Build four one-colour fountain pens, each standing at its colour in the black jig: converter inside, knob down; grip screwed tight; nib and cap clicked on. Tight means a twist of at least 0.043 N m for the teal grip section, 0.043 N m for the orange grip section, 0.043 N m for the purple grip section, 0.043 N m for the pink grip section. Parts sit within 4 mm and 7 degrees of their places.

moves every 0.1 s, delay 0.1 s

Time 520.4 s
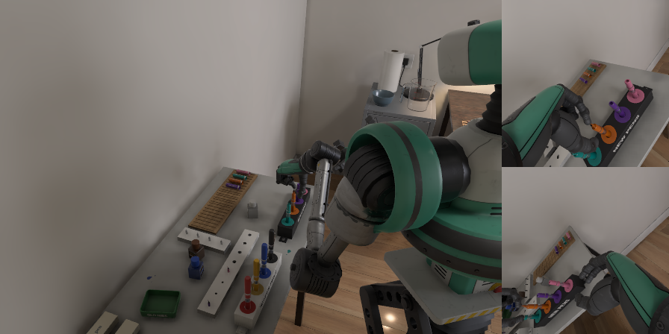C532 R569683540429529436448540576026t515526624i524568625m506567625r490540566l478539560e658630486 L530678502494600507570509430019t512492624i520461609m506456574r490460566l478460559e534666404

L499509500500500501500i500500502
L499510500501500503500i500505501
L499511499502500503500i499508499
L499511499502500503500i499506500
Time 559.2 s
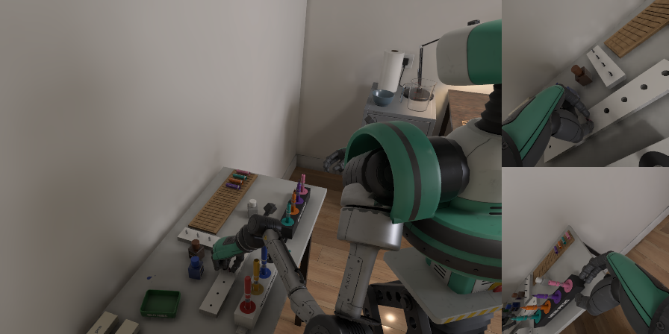C532 R569684540429529436448541575026t515526624i524568625m506567625r490540566l478539560e658630486 L484702441500600500593500464001t515463624i516440625m507456570r490459562l479460556e536652351

Lt500503501i500500501m499501504r500502503l500502503
hold
Lt500500501i500500501m500500504r500500504l500501503
Lt500495500i501505500
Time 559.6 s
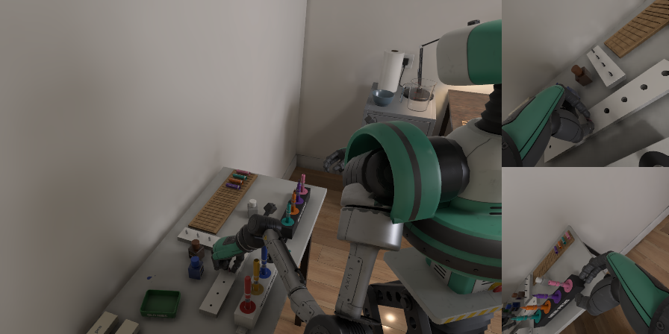C532 R569684540429529436448541575026t515526624i524568625m506567625r490540566l478539560e658630486 L484702441500600500593500464002t515465624i516441626m506457573r490461564l478462559e536652351

Li501506500
Lt500494500i501507500
Lt500498500
Lt500496499i500505498m500500499r500500499l501500499
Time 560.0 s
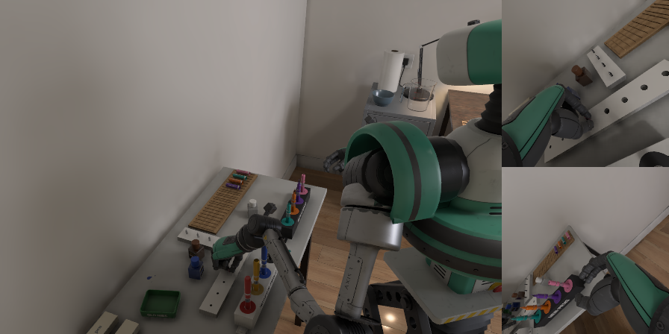C532 R569684540429529436448541575026t515526624i524568625m506567625r490540566l478539560e658630486 L484702441500600500593500464000t515461625i516445627m507457574r490460566l478461560e536652351

Lm500500497r500500497l501499498
hold
Lm500500497r500500497l500500498
hold
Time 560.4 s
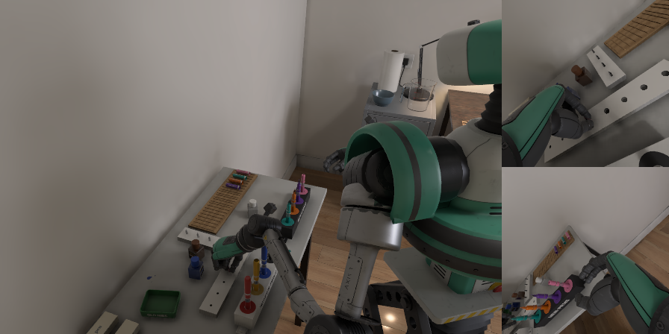C532 R569684540429529436448541575026t515526624i524568625m506567625r490540566l478539560e658630486 L484702441500600500593500464000t515461625i516445626m507456571r490460563l479461557e536652351

hold
hold
Lm500500499r500499499l500499499
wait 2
L500499500
L500498500
L500497500
L500496500
hold
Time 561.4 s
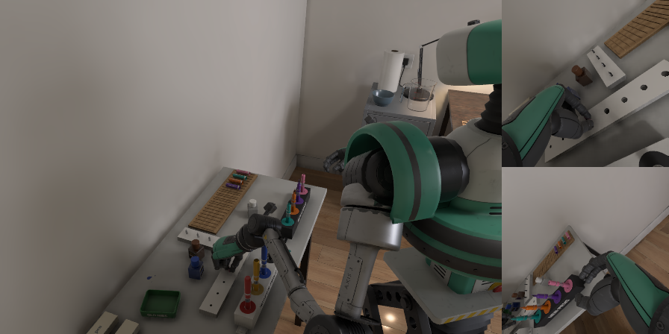C532 R569684540429529436448541575026t515526624i524568625m506567625r490540566l478539560e658630486 L484701441500600500593500464000t515461625i516445626m507456569r490459561l478460556e536652351

L500498500
hold
hold
L500501500
L500503500
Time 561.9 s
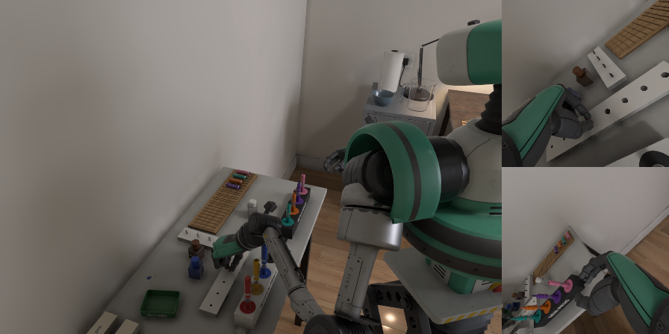C532 R569684540429529436448541575026t515526624i524568625m506567625r490540566l478539560e658630486 L484700441500600500593500464000t515461625i516445626m507456569r490459561l478460556e536651351

L500504500
L500503500
hold
hold
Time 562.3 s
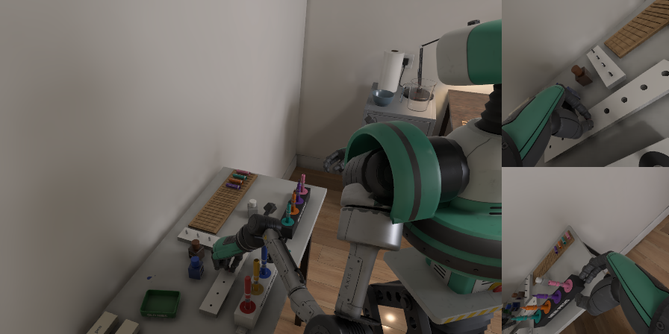C532 R569684540429529436448541575026t515526624i524568625m506567625r490540566l478539560e658630486 L484702441500600500593500464000t515461625i516445626m507456569r490459561l478460556e536652351

Lt501497499i501503499
Lt500499500i500501500
Lt500501500i500499500
Lt500501500i500499500
Lt500502500i500498500
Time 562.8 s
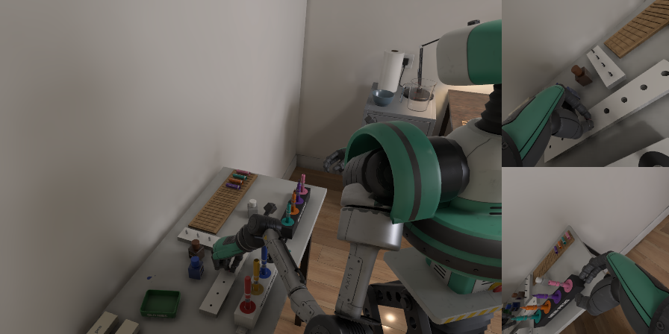C532 R569684540429529436448541575026t515526624i524568625m506567625r490540566l478539560e658630486 L484702441500600500593500464000t515462625i516445626m507456569r490459561l478460556e536652351

Lt500503500i499497500
Lt500506500i499494500m500500501r500500501l500500501
Lt500505499m500500502r500500502l500500502
Lt500504499i499495499r500501503l500501502
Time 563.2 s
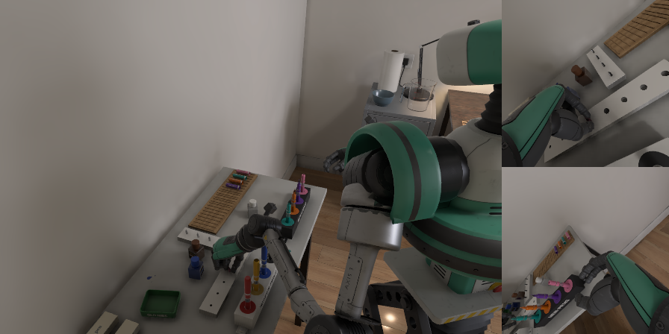C532 R569684540429529436448541575026t515526624i524568625m506567625r490540566l478539560e658630486 L484702441500600500593500464001t515465625i516442626m507456569r490459562l478460556e536652351

Lt500501500i499496500m500500502r500501503l501501502
Lt501499500i500498500m499500502l500500501
Li500501500m499500502l500500501
Lt500499500i500502500m500500502r500500501l500500501
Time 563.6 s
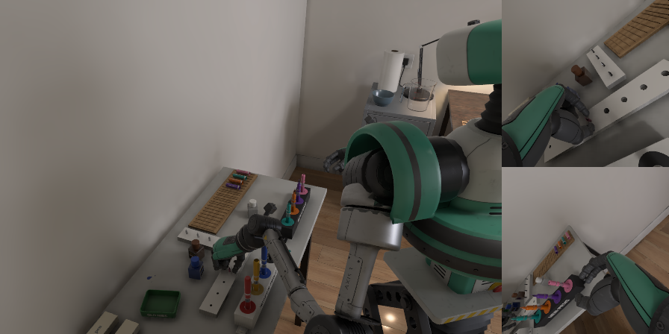C532 R569684540429529436448541575026t515526624i524568625m506567625r490540566l478539560e658630486 L484702441500600500593500464006t515467624i515438625m506456573r491460565l478461559e536652351

hold
L500500499m500500501
Li500501500
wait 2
Lt500495500i500505500
hold
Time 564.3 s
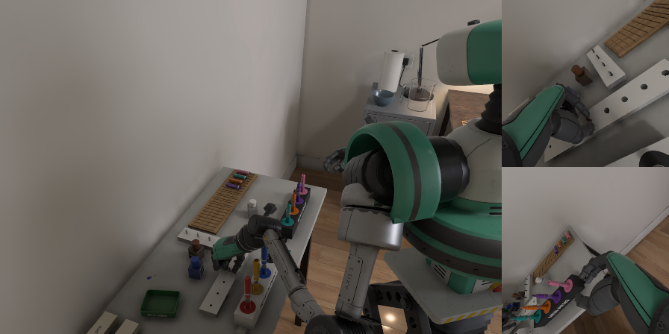C532 R569684540429529436448541575026t515526624i524568625m506567625r490540566l478539560e658630486 L484702441500600500593500464004t515467624i516440625m506457574r491460566l479461559e537652351

L499501499t500495500i501505500
Lt500495500i501505500
Lt500495500i501505500
Lt500497499i500503499
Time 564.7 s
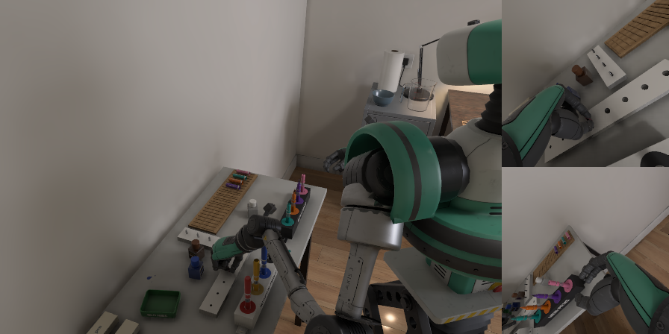C532 R569684540429529436448541575026t515526624i524568625m506567625r490540566l478539560e658630486 L484702441500600500593500464000t515462625i516445626m506457574r491460566l479461559e537651350

L500501500i500503498m500500498r499499498l500500498
Lm500500497r500500497
Lt501497499m500500497l501500497
Lm500500497r500500498l501499498
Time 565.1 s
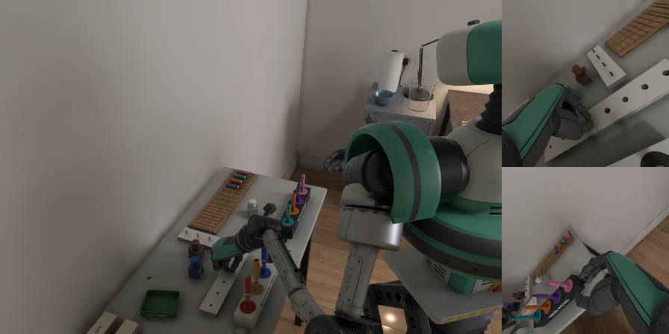C532 R569684540429529436448541575026t515526624i524568625m506567625r490540566l478539560e658630486 L484702441500600500593500464000t515462625i516445625m506456572r490460564l478461558e537652351

hold
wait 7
L500500500
L500498500
L500497500
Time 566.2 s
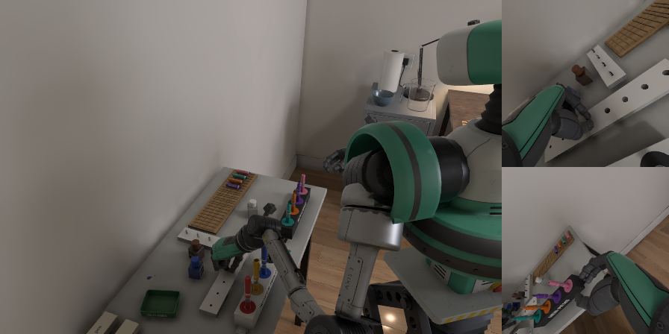C532 R569684540429529436448541575026t515526624i524568625m506567625r490540566l478539560e658630486 L484702441500600500593500464000t515462625i516445625m506456570r490460562l479460556e536652351

L500496500
L500496500
hold
hold
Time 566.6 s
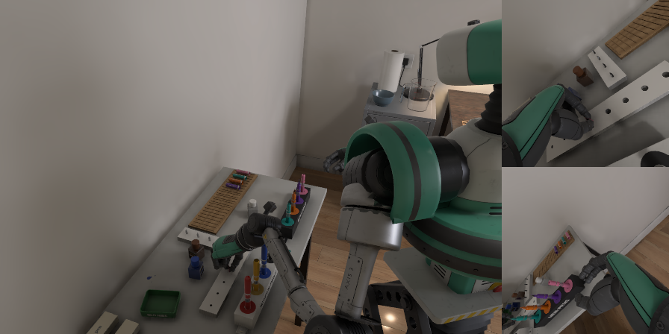C532 R569684540429529436448541575026t515526624i524568625m506567625r490540566l478539560e658630486 L484700441500600500593500464000t515462625i516445625m506456570r490460562l479460556e536651350

hold
L500498500
L501494501
L503490508
L506487517
L512486532
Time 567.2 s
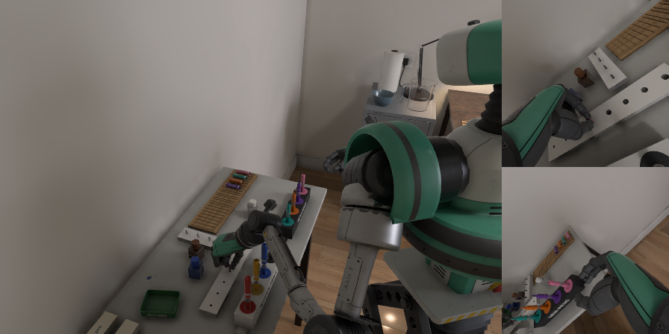C532 R569684540429529436448541575026t515526624i524568625m506567625r490540566l478539560e658630486 L484698442500600500593500464000t515462625i516445625m506456570r490460562l479460556e536652351

L517487545e482518538
L520488554e481519548
L521488556
L522487556
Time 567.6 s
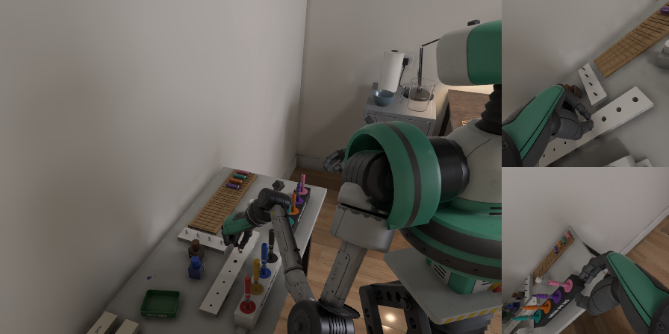C532 R569684540429529436449541575026t515526624i524568625m506567625r490540566l478539560e658630486 L491693458500600500593500464000t515462625i516445625m506456570r490460562l479460556e530659366

L523487555500500500500
L523487555
L524486554501500501500
L526485554
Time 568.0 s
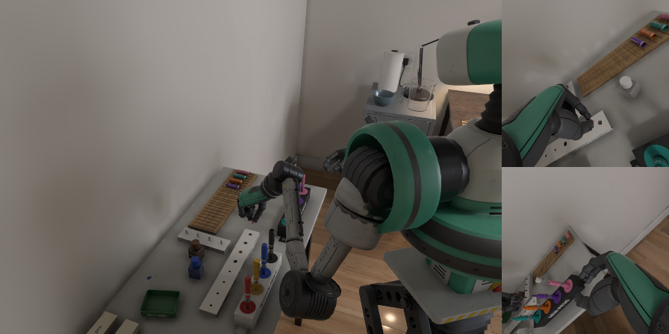C532 R569684540429529436448541575026t515526624i524568625m506567625r490540566l478539560e658630486 L501688481500600500594500465000t515462625i516445625m506456570r490460562l479460556e529664390

L527484553
L528483551501500501500
L530482549
L534481547501500502500
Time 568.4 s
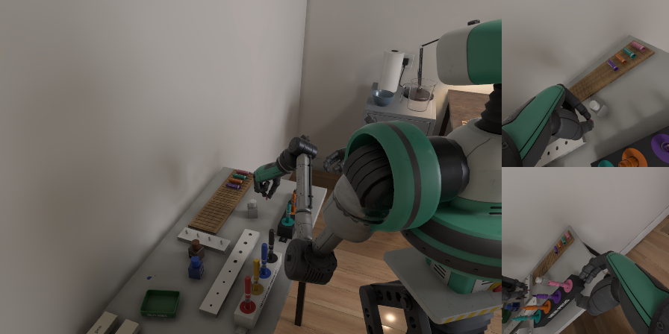C532 R569684540429529436449541575026t515526624i524568625m506567625r490540566l478539560e658630486 L513681503498600501594502465000t515462625i516445625m506456570r490460562l479460556e533663413

L537481543501500502500e515486545
L541483537501500503500
L543486531502501504500
L541491522502501504500
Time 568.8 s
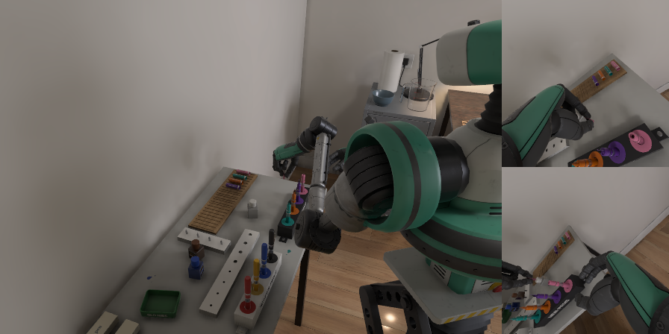C532 R569684540429529436449541575026t515526624i524568625m506567625r490540566l478539560e658630486 L528674520495600501594505465000t515462625i516445625m506456570r490460562l479460556e540658431

L534498513502500503500
L521502506501500502500
L510503503
L503502501
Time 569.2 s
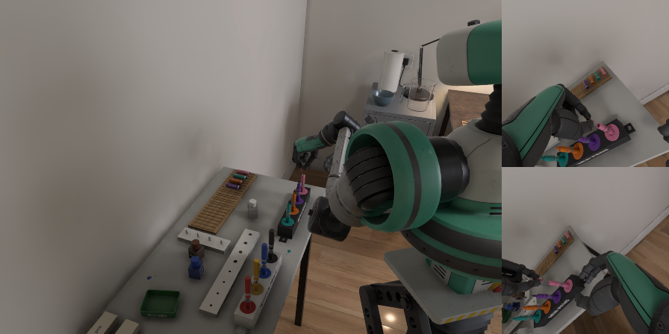C532 R569684540429529436448541575026t515526624i524568625m506567625r490540566l478539560e658630486 L542672526490599504593511465000t515462625i516445625m506456570r490460562l479460556e548655437

hold
hold
hold
L500501499
L500504499
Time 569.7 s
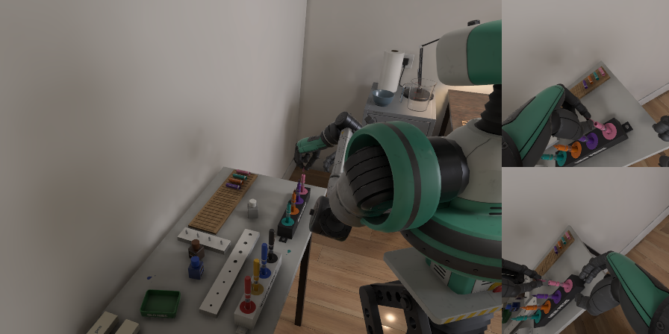C532 R569684540429529436448541575026t515526624i524568625m506567625r490540566l478539560e658630486 L543672527490599504593511464000t515462625i516445625m506456570r490460562l479460556e549655438

L501506499
L502508499
L502508499
L500508500
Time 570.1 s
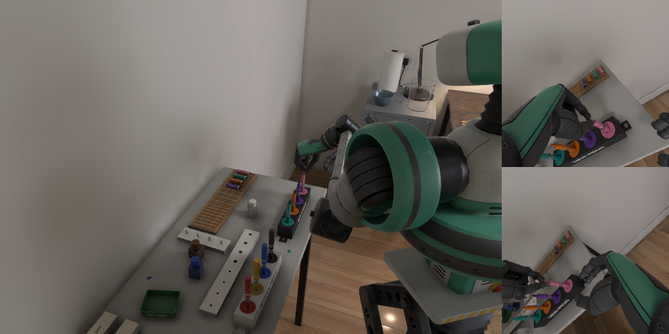C532 R569684540429529436448541575026t515526624i524568625m506567625r490540566l478539560e658630486 L544675526490599504593511464000t515462625i516445625m506456570r490460562l479460556e549656437

L500505500
L500503500
L500501500
Lt500496498r500499499
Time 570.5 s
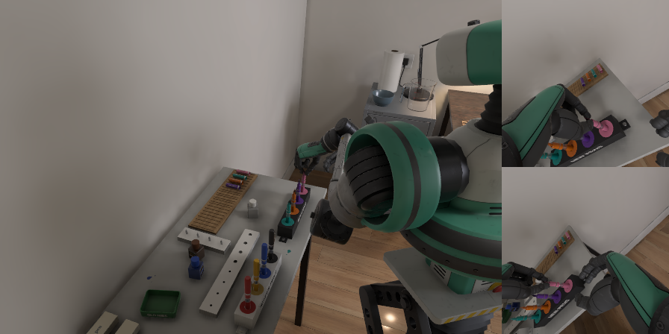C532 R569684540429529436448541575026t515526624i524568625m506567625r490540566l478539560e658630486 L544677526490599504593511464000t515462625i516445625m506456570r490460562l479460556e549656436

hold
hold
hold
hold
